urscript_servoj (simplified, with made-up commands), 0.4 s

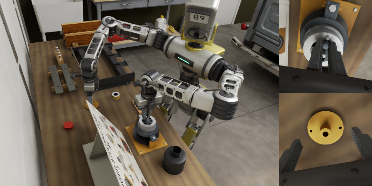R joints 108 46 -123 90 -77 71 -108, 488 -273 56, 0 0 -100, -56 -83 0, 89. L joints 102 26 -97 106 100 -85 -27, 394 55 126, 0 0 -100, -96 27 0, 11. Torso joints 393. Base. Camera 913 547 828, -54 -57 -63, -76 65 6
right: servoj([1.8906, 0.8078, -2.1500, 1.5718, -1.3388, 1.2330, -1.8831])
right: rq_move(49)
left: servoj([1.7882, 0.4542, -1.6963, 1.8557, 1.7501, -1.4841, -0.4632])
left: rq_move(230)
set_torso([0.393])
set_base([0.000, 0.000, 0.0000])

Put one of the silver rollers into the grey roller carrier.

left: servoj([1.7808, 0.4541, -1.7005, 1.8576, 1.7415, -1.4782, -0.4613])
left: rq_move(237)
set_base([0.000, 0.000, -0.0001])
